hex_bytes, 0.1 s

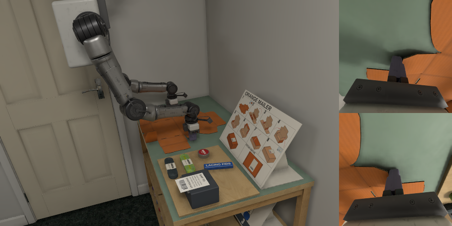R 56 710 1206, 0 100 0, 25 0 -97, 0. L -45 710 1590, 0 100 0, 26 0 -97, 0. Base. Camera 727, -4 41 91, 99 10 0

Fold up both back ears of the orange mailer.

8007C275F800800800FF580383975F800800800FFF800800800
